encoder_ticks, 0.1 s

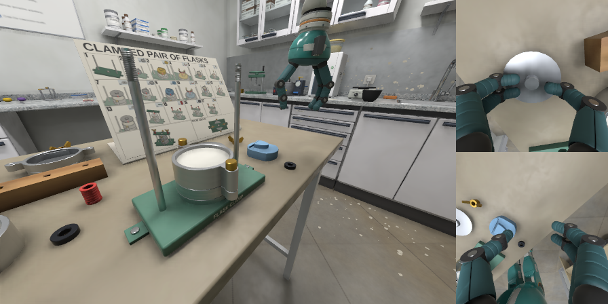R joints 92 99 -74 106 -77 84 -31, 435 -419 127, 1 0 -100, -51 -86 0, 62, tips 0 -40 145, 12 39 146, -12 40 147. L joints 92 79 -85 107 -88 73 -49, 465 302 15, 0 1 -100, -12 -99 -1, 35, tips 0 27 129, 12 -25 130, -12 -25 131. Torso joints 448. Base. Head -32 24. Camera 184 -48 173, 78 -48 -41, -52 -85 0
3095,3173,1202,3252,1172,3005,1697,62,0,-40,145,12,39,146,-12,40,147,3096,2945,1079,3266,1049,2876,1492,35,0,27,129,12,-25,130,-12,-25,131,448,0,0,2048,1688,2323

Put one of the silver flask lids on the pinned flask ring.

3095,3173,1202,3252,1172,3005,1697,63,0,-40,145,12,40,146,-12,40,147,3087,2940,1076,3264,1040,2866,1495,35,0,26,130,12,-26,130,-12,-25,131,448,0,0,2048,1688,2323
